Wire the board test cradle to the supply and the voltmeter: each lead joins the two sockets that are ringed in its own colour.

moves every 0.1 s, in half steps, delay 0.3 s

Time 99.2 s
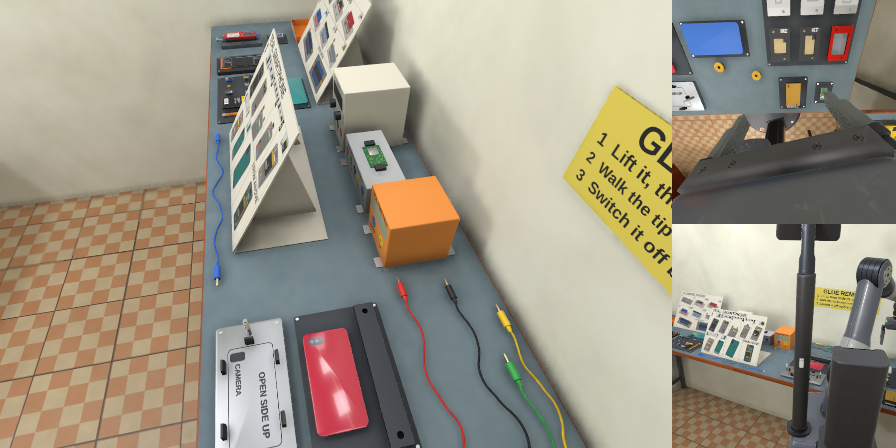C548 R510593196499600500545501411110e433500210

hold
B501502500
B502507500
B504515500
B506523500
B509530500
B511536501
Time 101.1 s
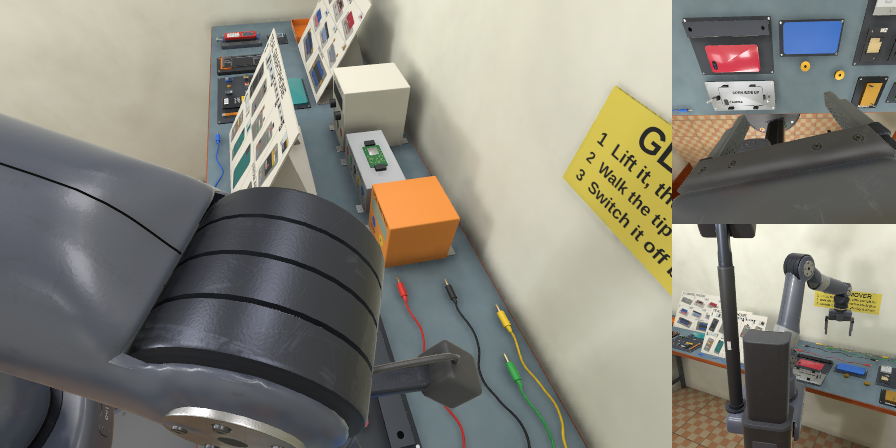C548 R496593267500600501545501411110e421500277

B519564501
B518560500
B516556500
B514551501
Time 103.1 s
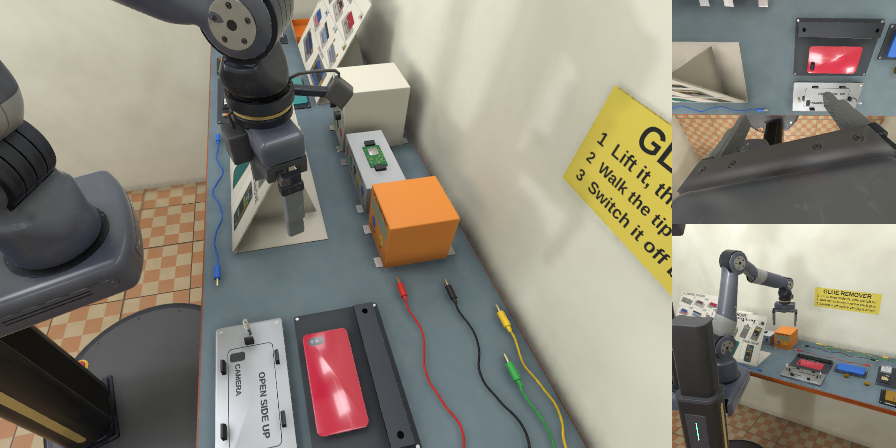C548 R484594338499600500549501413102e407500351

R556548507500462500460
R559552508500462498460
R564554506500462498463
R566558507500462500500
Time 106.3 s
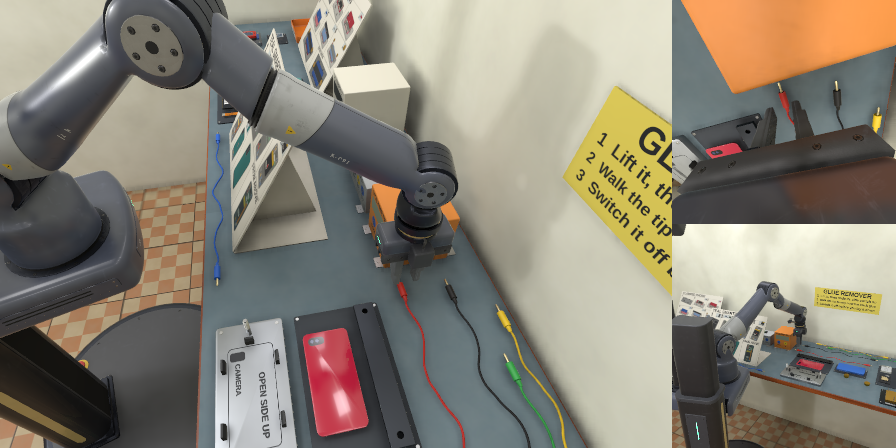C548 R533646343500600500598500520025e461542349

R498532500
R498526500
R498516500
R498512500
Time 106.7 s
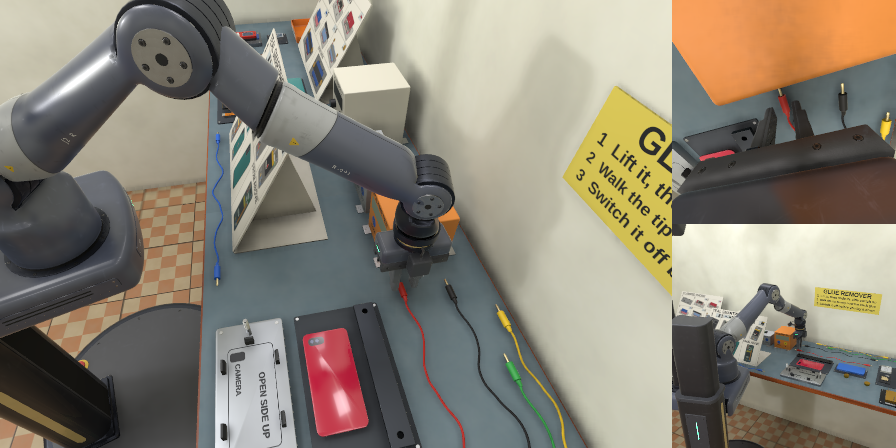C548 R532651343500600500598500520025e462545349

hold
R498500500
hold
hold
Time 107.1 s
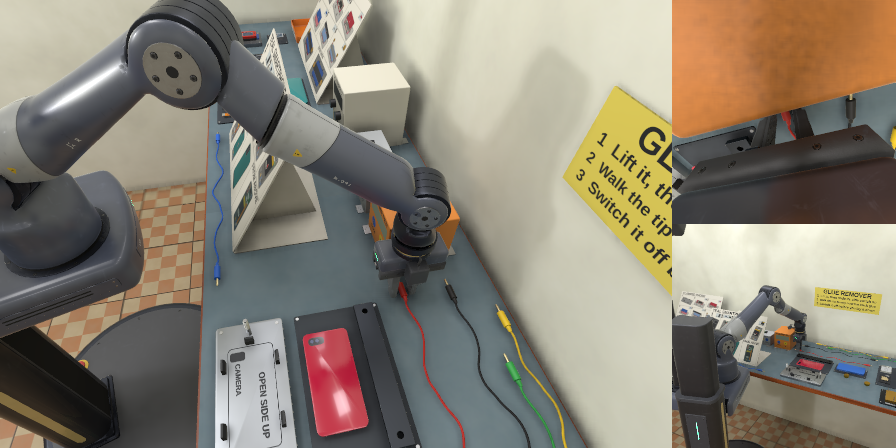C548 R532656343500600500598500520025e464547348

R498498500500500500475
hold
hold
hold
hold
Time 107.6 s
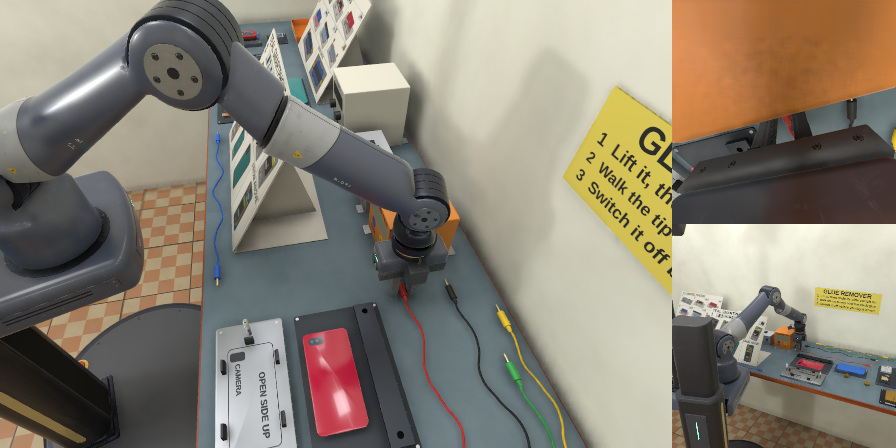C548 R532656343500600500598500520018e464548348

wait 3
R496476497500504500500
R493452495500508500500
R485430494500514500500
R476416497500518500500
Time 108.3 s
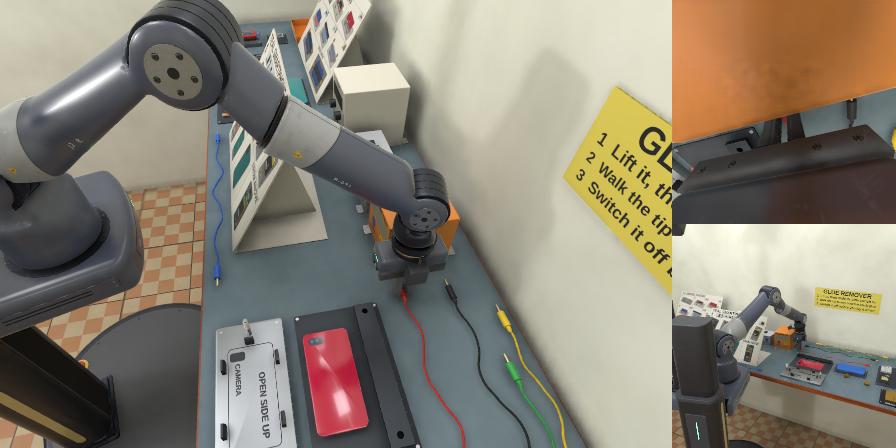C548 R532656343500600500598500520011e464548348

R463406505500522500500
R451408518500528500500
R450418542500530502500
R453432564499532504500
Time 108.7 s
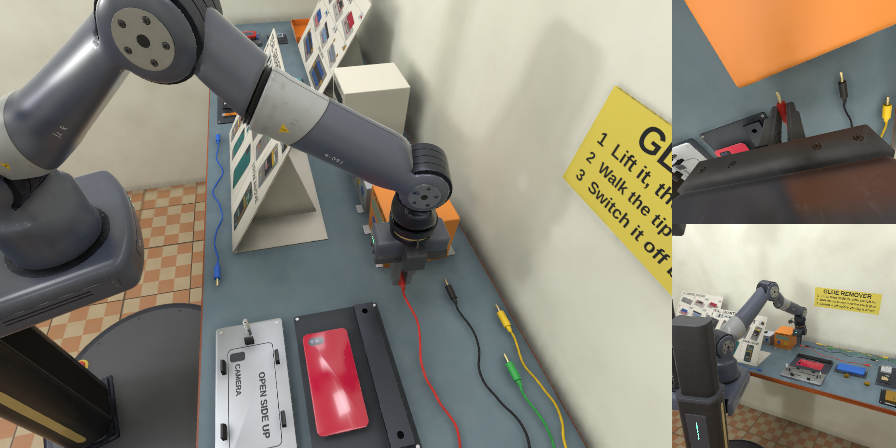C548 R530643342500600500599500510011e458538348

R465452586499530508500
R477470598497528510500
R486484605496526512500
R490494608497526510500
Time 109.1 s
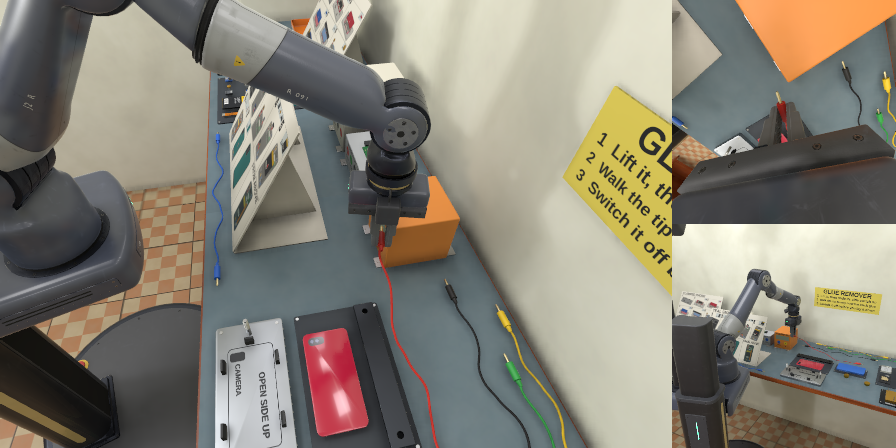C548 R520625351499600500599501488011e447524353

R490504608497528510500
R486510607497530510500
R484512605495532509500
R480516604495534507500
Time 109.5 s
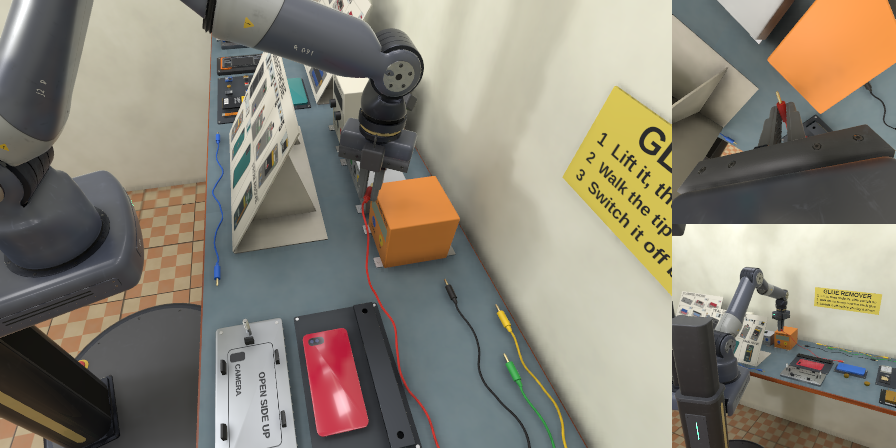C548 R516621373491600498594508468011e446524364

R479516600495536509500
R478514594493536509500
R477516584491536509500
R472518575491536507500
